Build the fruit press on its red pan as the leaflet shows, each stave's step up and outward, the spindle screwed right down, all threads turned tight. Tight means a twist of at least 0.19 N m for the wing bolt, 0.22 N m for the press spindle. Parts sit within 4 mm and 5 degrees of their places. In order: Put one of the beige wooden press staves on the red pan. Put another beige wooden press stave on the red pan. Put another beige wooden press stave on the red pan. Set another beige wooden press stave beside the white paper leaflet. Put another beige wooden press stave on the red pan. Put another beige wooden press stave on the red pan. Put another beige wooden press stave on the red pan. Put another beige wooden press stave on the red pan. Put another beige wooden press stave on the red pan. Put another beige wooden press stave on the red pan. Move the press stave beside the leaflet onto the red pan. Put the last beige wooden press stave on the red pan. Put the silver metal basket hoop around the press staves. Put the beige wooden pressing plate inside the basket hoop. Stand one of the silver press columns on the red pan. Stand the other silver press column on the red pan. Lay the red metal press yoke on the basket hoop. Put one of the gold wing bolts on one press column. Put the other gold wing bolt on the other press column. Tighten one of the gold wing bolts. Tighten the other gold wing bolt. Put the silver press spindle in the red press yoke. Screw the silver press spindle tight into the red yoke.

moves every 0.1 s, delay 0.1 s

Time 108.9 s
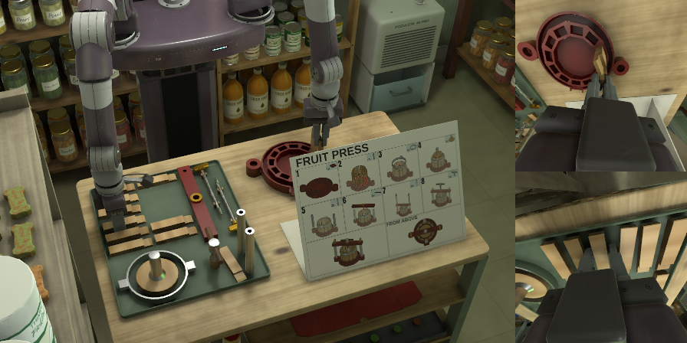C544 R410822535500600500467500594023e407702567 L537797585500600500600500502021e523677611

hold
R500498501 L499497501
R500494501 L499490501
R500489502 L499483501499502500504
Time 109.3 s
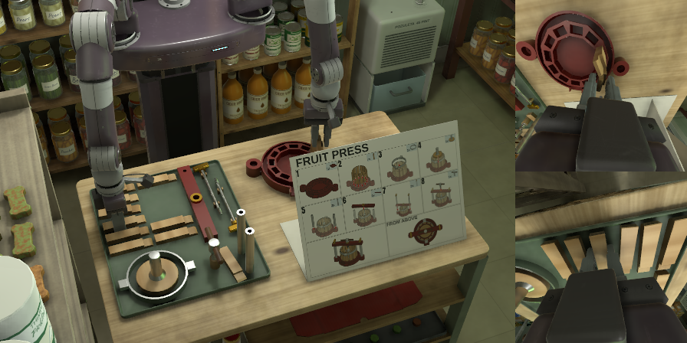C544 R410822535500600500467500594023e407702568 L537797584500600500600500502020e523677611

R502486503501500499500 L497479500499507501500
R507484505501500498500 L492478499498513503500
R516484508502500495500 L485483496496525506500
R525486513502500491500 L479490494494536508500
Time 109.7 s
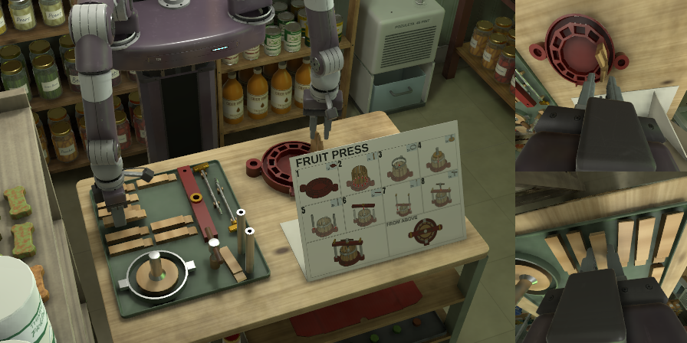C544 R411817535502600501467500594023e407697569 L535789584499600498600501492024e520671615

R534487517503500488500 L473493493491545510500
R541486520504500486500 L470494492488551511500
R546484522505500484500 L469493490484553510500
R548484523505500483500 L468493490481552509500
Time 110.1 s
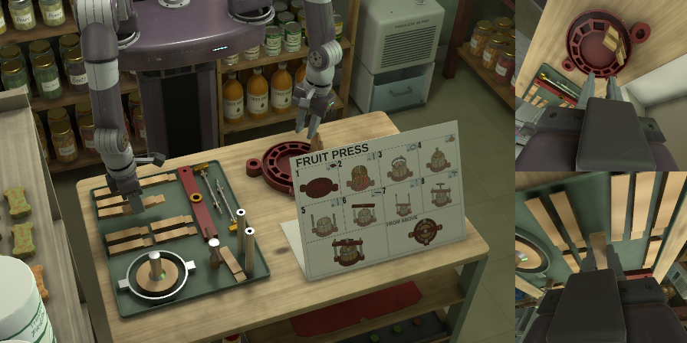C544 R425811542516599504467501594023e411692572 L525786581483598493575508435024e519670617

R547483523505500483500 L468492491478551508500
R547483523505500483500 L468492491476551507500
R548483523505500482500 L468492491473550506500e500505497
R547482523505500482500 L469492491471548505500e500505496
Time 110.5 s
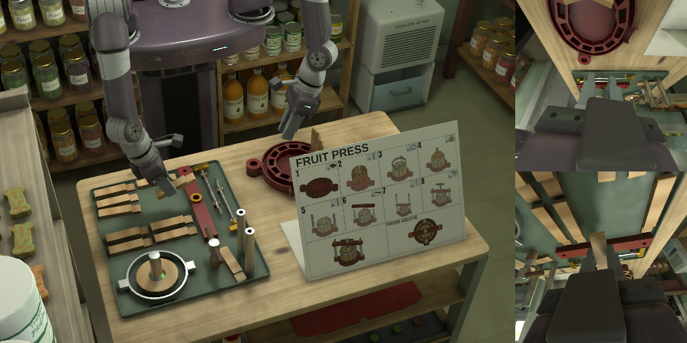C544 R445804551539592511467503594023e415689577 L511783577463592485509487401024e518670617

R546482522504500483500 L469492491469546504500
R543484521504501484500 L469491491467544503500
R536485518504501486500 L471491492466540502500
R529488515503500489500 L474492493468535501500
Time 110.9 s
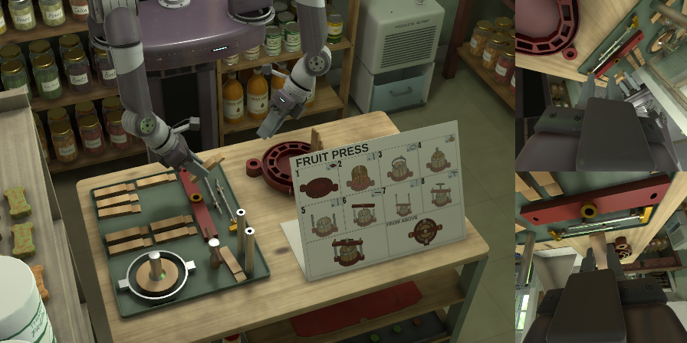C544 R465797560559579516469505595023e420689581 L498779573445581478450447432024e516673616

R520491511502500492500 L480494495476526501500
R512494507501500495500 L487496498485516501500
R506497504501500497500 L493498499492508501500
hold
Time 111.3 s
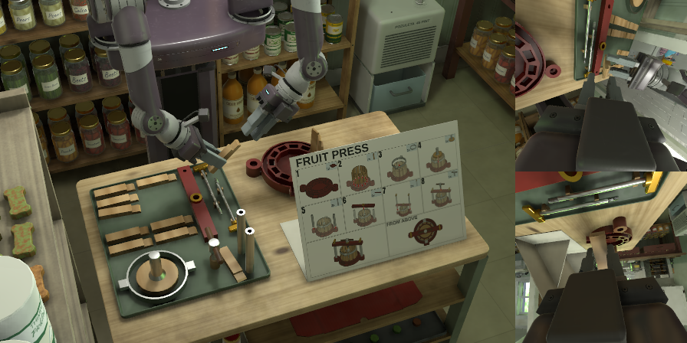C544 R474793564568571518469505595023e423689582 L490777570434571475432430478024e515675615

hold
hold
hold
L495502500
L491506499
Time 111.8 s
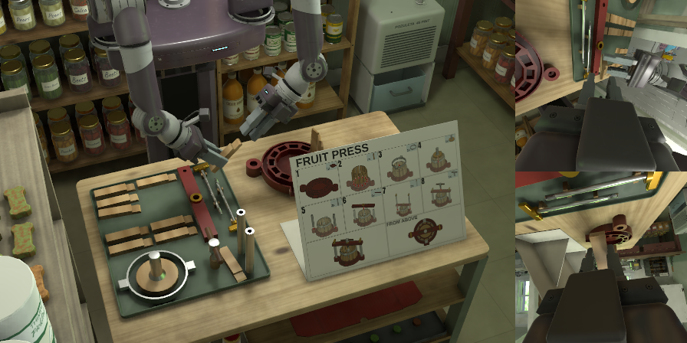C544 R475793564569570518469505595023e423690582 L489777570433570474432429482024e515676615

L487509498
L485510497
L487509497
L491508498
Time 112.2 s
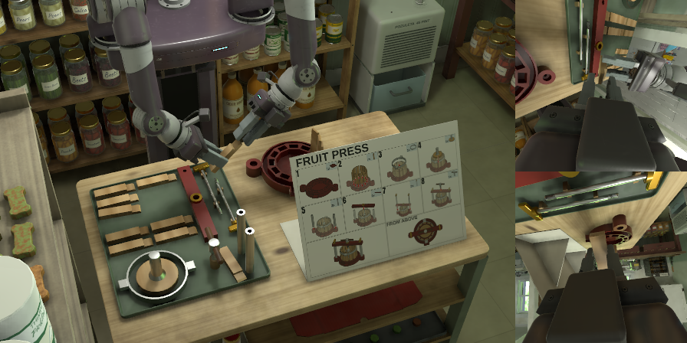C544 R475793564568570518469505595023e423690582 L485781569433570475432429481024e513679613

L496504500
L499501501500500500476
L499499501
hold
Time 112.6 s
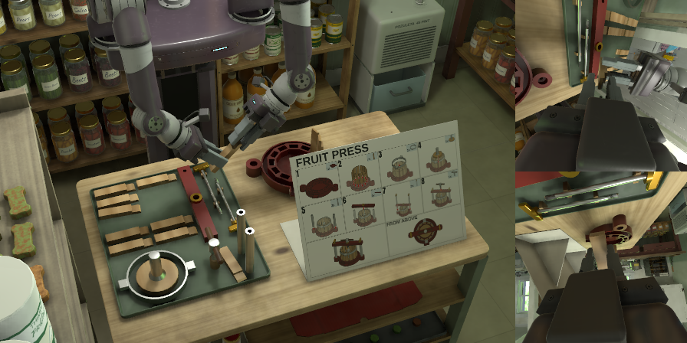C544 R475793564569570518469505595023e423690582 L482783568433570475432429481021e512680611

hold
R500499501500500500512
hold
L500499501
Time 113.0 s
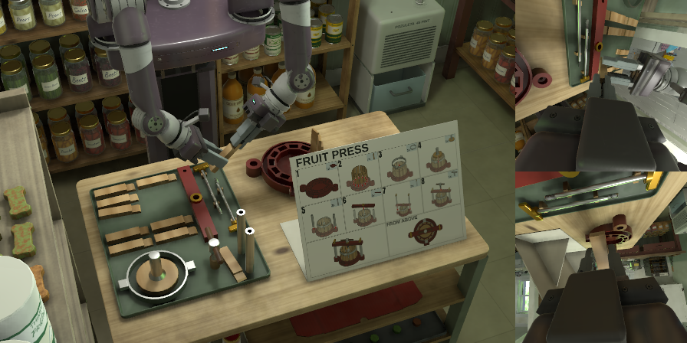C544 R475793564569570518469505595035e423690582 L482783568433570475432429481007e512680611

hold
hold
R497497500
R494494500 L500499501500499500500
R490490498 L505497502503497500500
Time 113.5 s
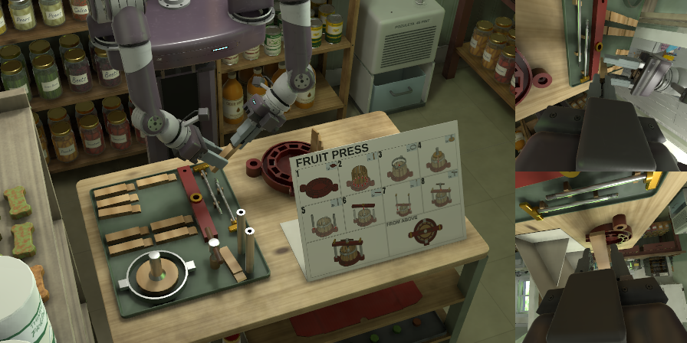C544 R474793564569570518469505595035e423689582 L482783568433570475432429481007e512680611

R487489497499500501496 L511495504507493500500
R486494494499500504500 L518496505516484499500
R486501492499500507500 L524499506525474497500
R485508488498500510500 L531500506531465496500
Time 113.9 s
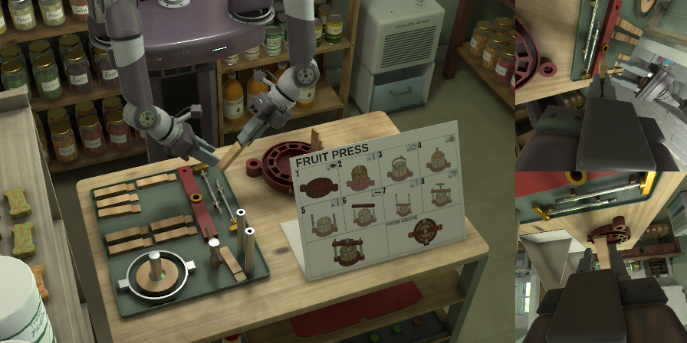C544 R469790562566573518469505595031e420686583 L488782569439575476437435458007e513678612

R482514484496499513500 L535501507534459495500
R477519479495499517500 L536501508533455494500
R473522475494500520500 L536501508530453492500
R471524472493501522500 L537500508527452490500
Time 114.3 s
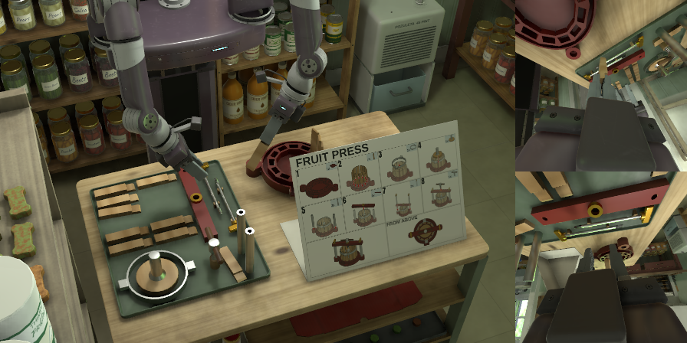C544 R460797554549586514468503595031e420686580 L503782572458589483477472407007e514672614

R469524471493500523500 L537500508524451489500
R470523472494500522500 L537500508520449488500
R473521474494500520500 L536500508517449487500
R477517479494500518500 L533500508514452487500
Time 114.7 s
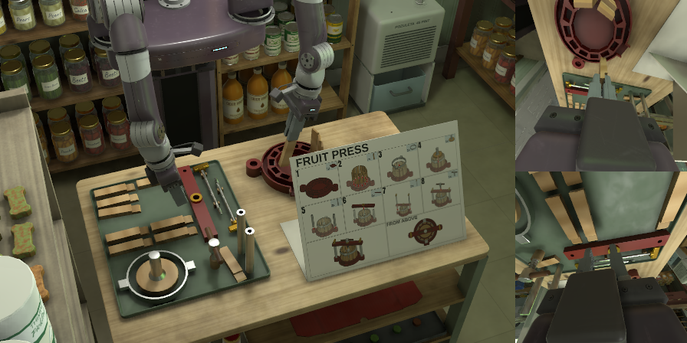C544 R447807542520598507467500594031e423690575 L519783574482598492546501411007e515669615

R482513483495500514500 L530501507510459488500
R487509489496500510500 L526507506506470490500
R491505493498500507500 L523513505504481493500
L518516505502491497500
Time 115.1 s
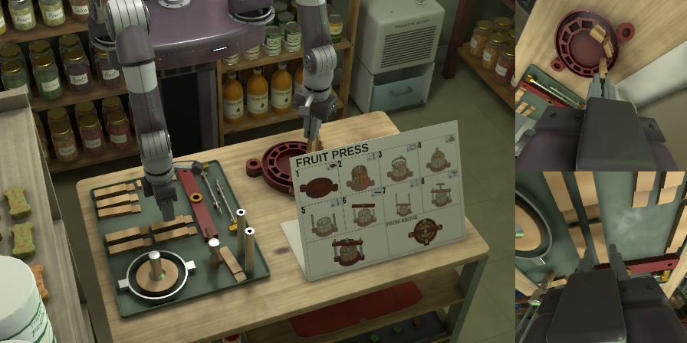C544 R440812535502600501467500594031e426696572 L531785576499600499585501447007e516670614

R499500500 L512515504500497499500
R499500501499500501500 L506509502
hold
L499499501
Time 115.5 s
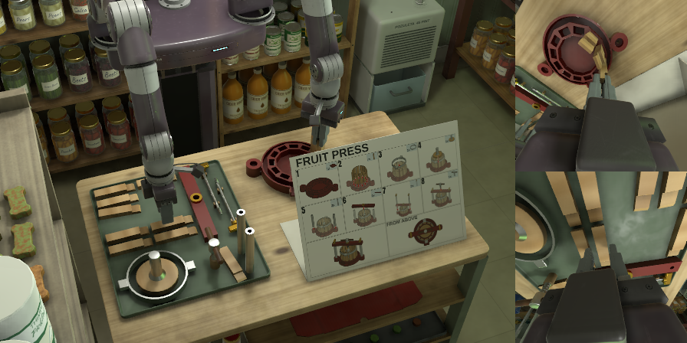C544 R440813534500600500467500594031e426697571 L536790577500600500588500452007e519674612

hold
R500499501
hold
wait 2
R499505502500500499500 L497501500
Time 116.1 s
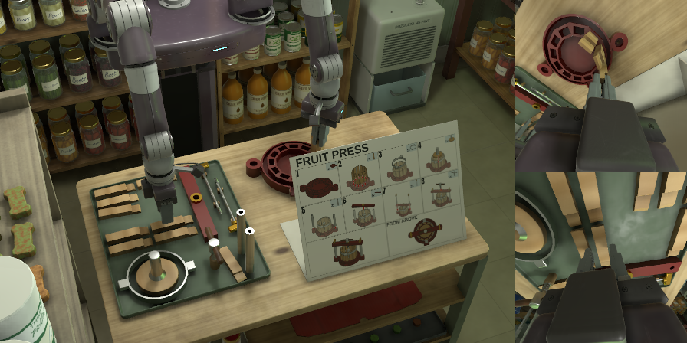C544 R440813534500600500467500594031e426697572 L536790577500600500588500452007e519674612

R499512502 L495504499
R499515501 L496508499
R500514500 L499511500
R500513501 L500513501
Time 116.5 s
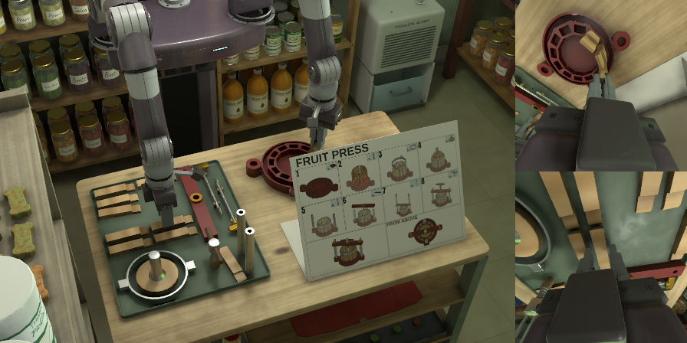C544 R440817535500600500467500594031e426700570 L535792577500600500588500452007e519676610

R500511501 L500512501
L499506502
R499501502500500500469 L499502502499500499513
L499502502500500500500
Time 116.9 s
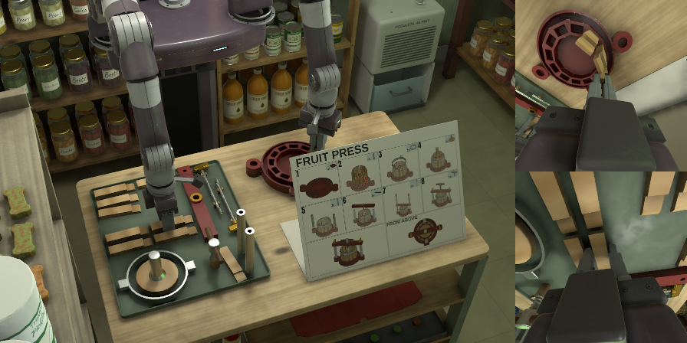C544 R440822535500600500467500594031e427704569 L535796577500600500588500452007e520679609

hold
hold
R500499501 L500497501
R500496501 L499491500
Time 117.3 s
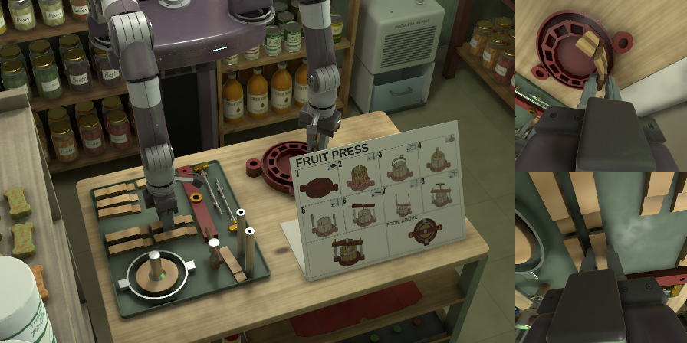C544 R440822535500600500467500594023e427704569 L535797577500600500588500452020e520679608

R500491501 L499484500500501500504
R500486502500500499500 L496478500499505501500
R502483504501500498500 L492477500498512503500
R507483507501500495500 L484482499496522507500
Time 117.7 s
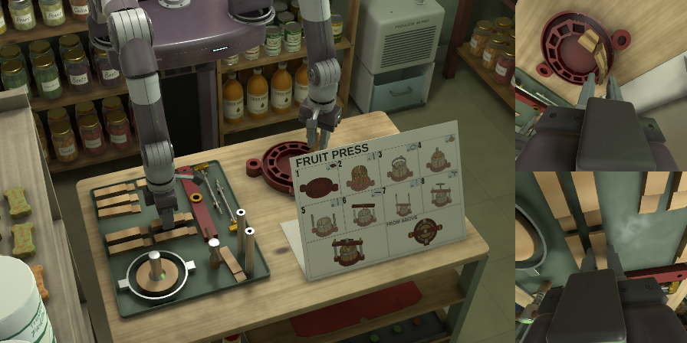C544 R440819535501600500467500594023e427701570 L534791576500600499586500449024e519675611

R513485511502500492500 L477489497493532510500
R519486517503500488500 L471493496490542511500
R524485522505500484500 L467493495486548512500
R529481526506500481500 L464492495482551512500
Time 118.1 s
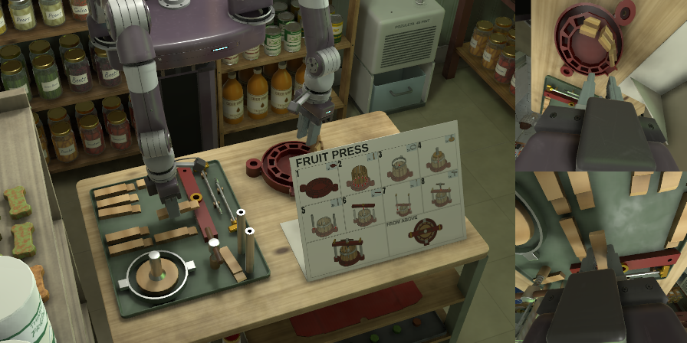C544 R445812539512599503467501594023e426695573 L525786575486599494555502417024e517671614

R532478529506500479500 L464491496479550511500
R533478530506500478500 L464491496476549510500
R533478529506500478500 L464491495474548509500
R531478527506500479500 L465491494471546507500
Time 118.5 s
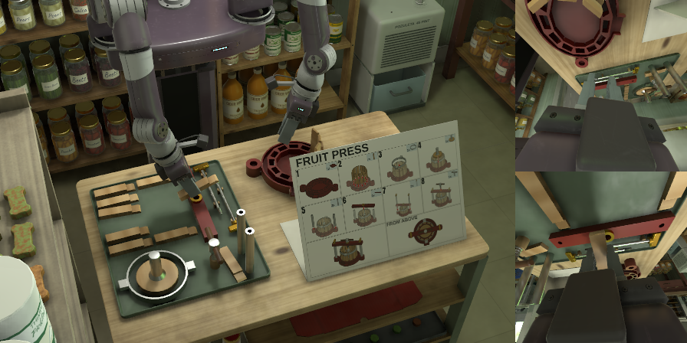C544 R459804551539592510468503595023e424690578 L510783573463592485486478403024e517671616

R528480525505500481500 L465490495468544507500e499506498
R524483522505500484500 L467491496468540506500e501506496
R519486517504500487500 L471492497469534504500
R513490512503500490500 L478494498476524503500
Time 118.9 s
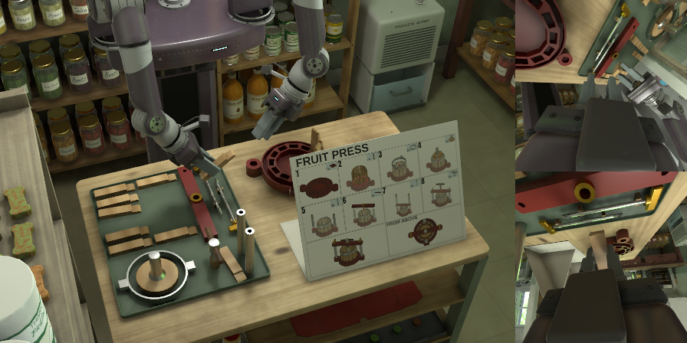C544 R471796561561577516469505595023e423689581 L496779571443579478439441448024e516673615

R508493508502500494500 L486495499484516502500
R503495505501500497500 L493497500493508501500
hold
hold
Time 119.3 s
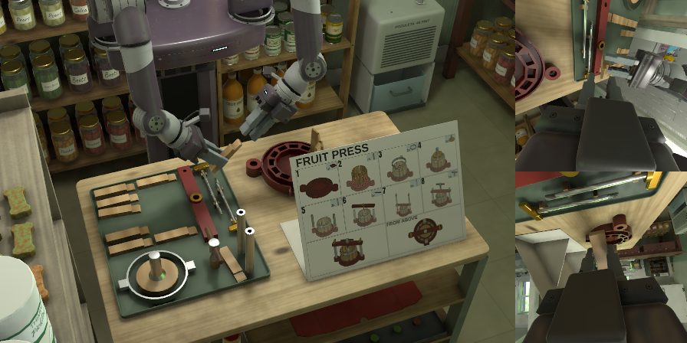C544 R475793564568570518470505595023e423689582 L489777570434571475431430481024e515675614

R500500501
hold
hold
L499499501499500500500
hold
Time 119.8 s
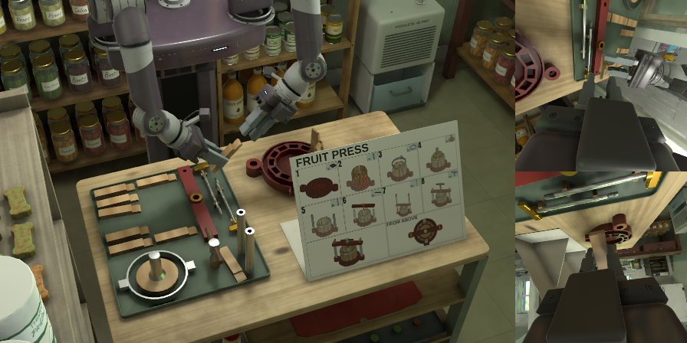C544 R475793564569570519470505595023e423690582 L489777570434571475431430481024e515675614

hold
L496502500
L492505499501500501500
L488508498
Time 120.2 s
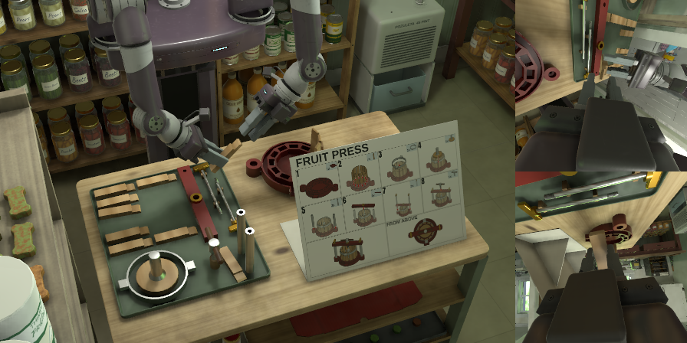C544 R475793564569570519470505595023e423689582 L489778570434571475431430482024e515675614

L486509498
L488509498
L492507499
L496503500
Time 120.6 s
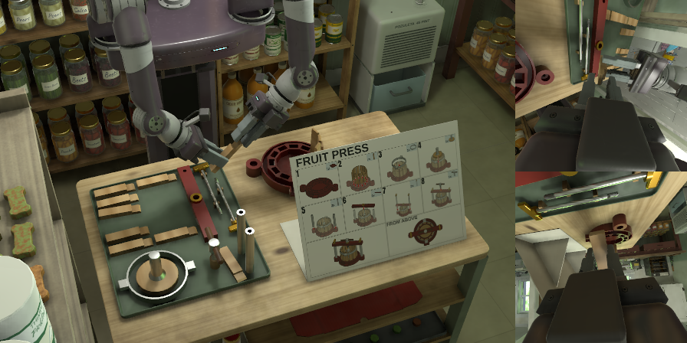C544 R475793564569570519470505595023e423689582 L484782569433570475432429481024e513679611

L499500501500499500476
L500499501
hold
hold
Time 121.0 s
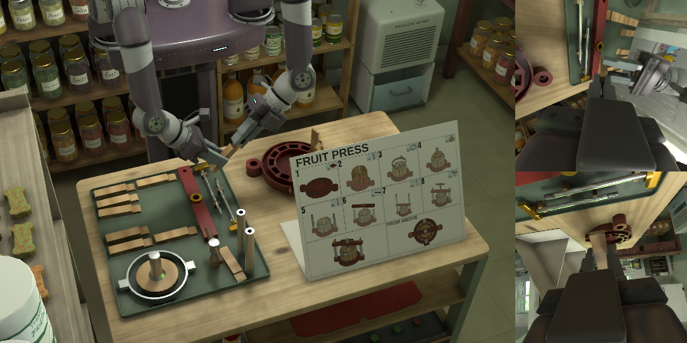C544 R475793564569570519469504595023e423690582 L483783568434570475432429480007e512679610

R499499501499500500512 L499499501500500500500
hold
L500499501
hold
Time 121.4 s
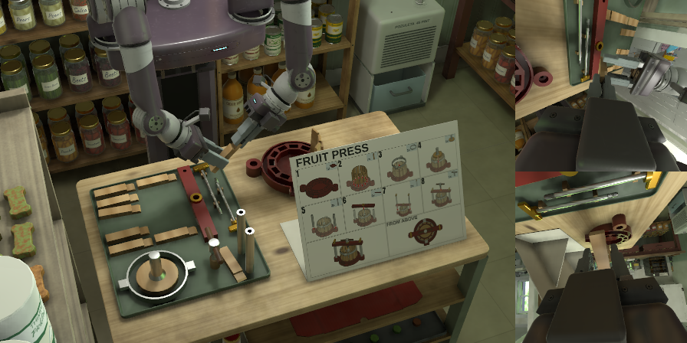C544 R475793564568570519469505595035e423689582 L483782568434570475432429481007e512679610

R499499500
R496495500
R492492499500500500496 L500499501
R486490496500500501500 L504497502502498499500
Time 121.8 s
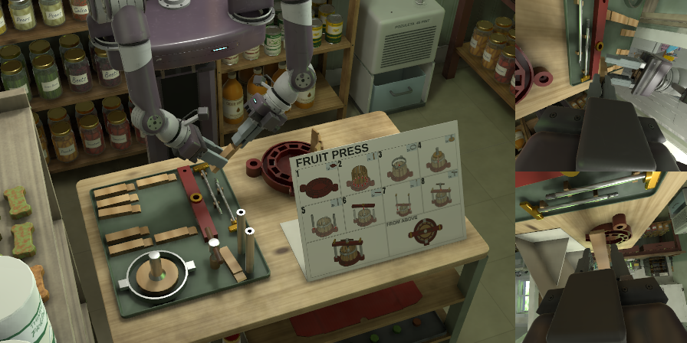C544 R474792564569570518469505595035e423689583 L483783568434570475432429480007e512679610

R481491493499500503500 L510496502506494499500
R475499487498500506500 L517498502514486497500
R470508482497500510500 L524501501522478495500
R463515476496500514500 L531504500528470493500
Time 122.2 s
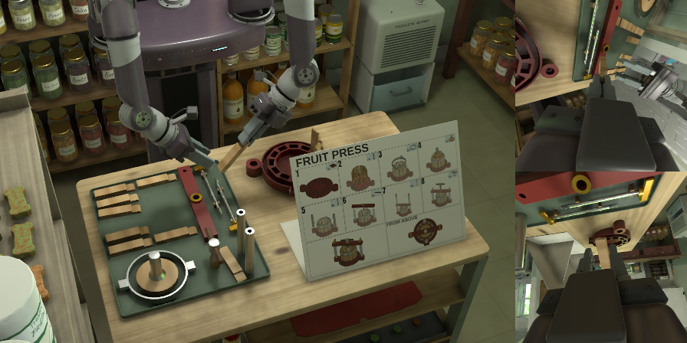C544 R465790560564575517469505595031e418685582 L488782569440576476434436461007e513677612

R458519472496500517500 L537505500530464491500
R455521469495500519500 L539505500529459489500
R453521469494500519500 L540505500527456487500
R453521469494500519500 L540504500524455486500
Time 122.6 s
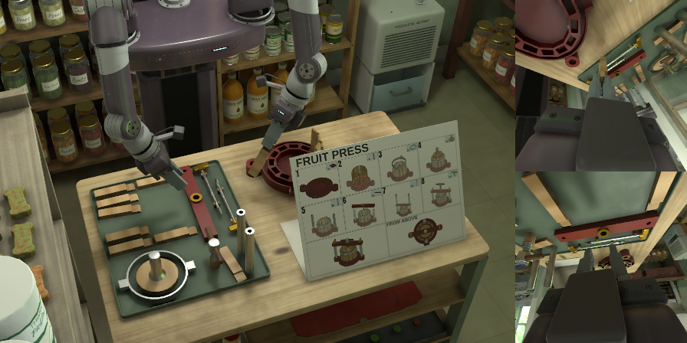C544 R446799547544589512468503595031e414687577 L504784568462591485465471411007e514674612

R453520469494500519500 L539503500521455485500
R454520469494500519500 L537503501516456484500
R455519470495500519500 L535503501512459484500
R461516473495500516500 L529504503508468487500
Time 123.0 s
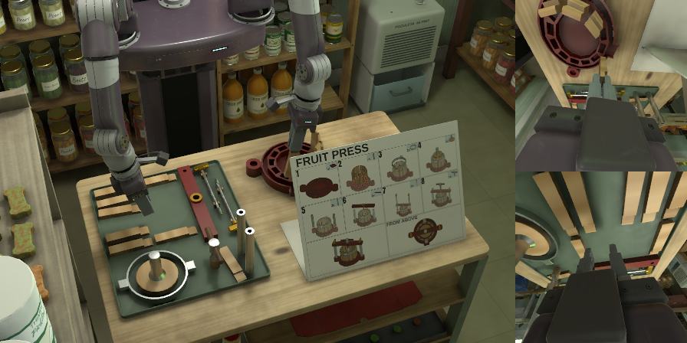C544 R427808534519598505467501594031e411692572 L521786568488599495526498403007e513673610

R468512478495500513500 L522506507505478491500
R477508486497500510500 L515508510503488495500
R486505492498500507500 L509508512
R493502496498500504500 L504505508
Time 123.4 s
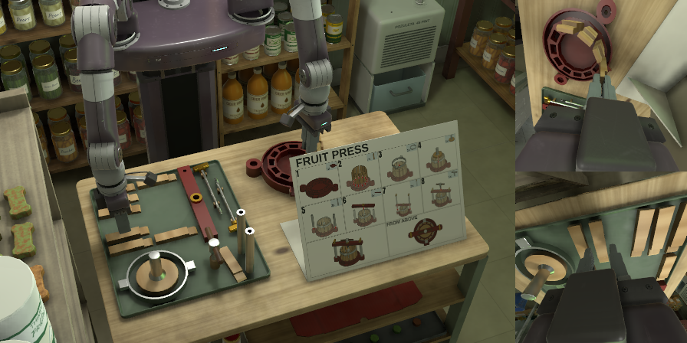C544 R414813526503600501467500594031e409698568 L529789570500600501552501414007e515675609

hold
hold
hold
hold
hold
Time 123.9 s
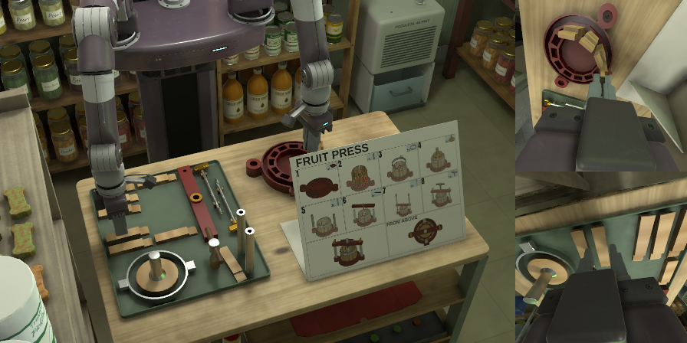C544 R413813525500600500467500594031e409699567 L530790571500600501551501414007e515676609

hold
R501499501
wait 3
R500505501 L499503502499500499500
R500511501 L498506503498499499500
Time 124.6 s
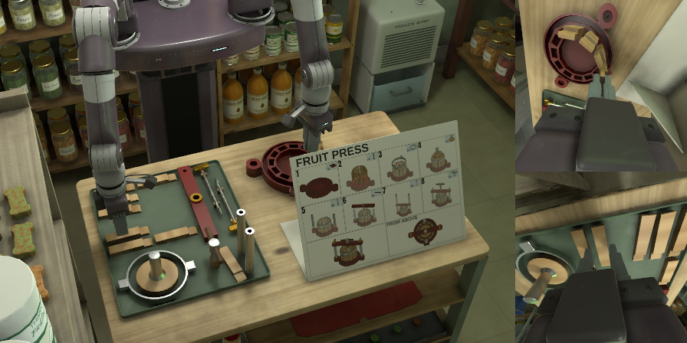C544 R413813525500600500467500594031e409699567 L530790571500600501551501414007e515676609

R499514501501500500500 L499510502
R500514501 L499515502
R501513500 L500520502
R502510500 L502520502
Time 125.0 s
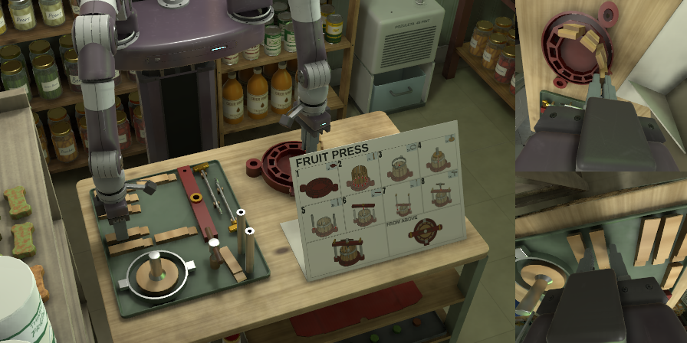C544 R413819526501600501467499594031e409704566 L529792571501600499552498415008e515677608

R502505501 L502517503
R502501501500500501469 L501517504500501501512
hold
R503499499500500500500 L503517501
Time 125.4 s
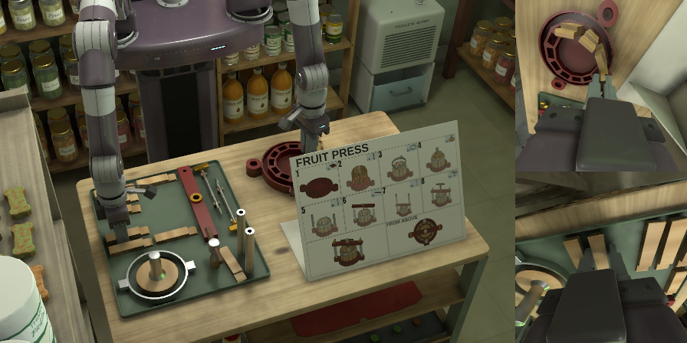C544 R413822526500600501467499594023e409707565 L528793572502600499552498415018e515678607

hold
L501516502
R501493499 L501509503
R503485500 L500501503500501503505
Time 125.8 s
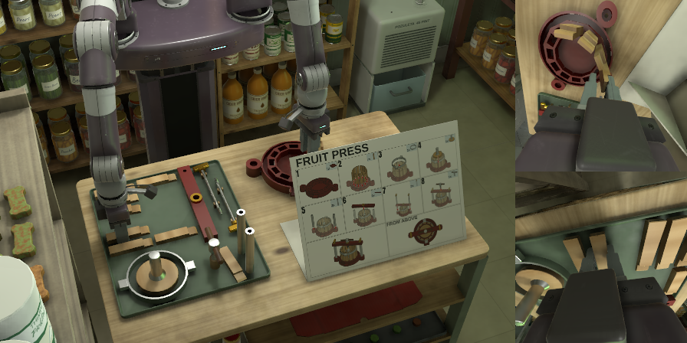C544 R413822526501600501467500594023e409707565 L529793571502600498552497414019e515678607

R509481505501500498500 L497491502499504504500
R517481512502500494500 L493482502498509505500
R529481522502500489500 L484481501496519507500
R540481529504500485500 L476487501493529510500
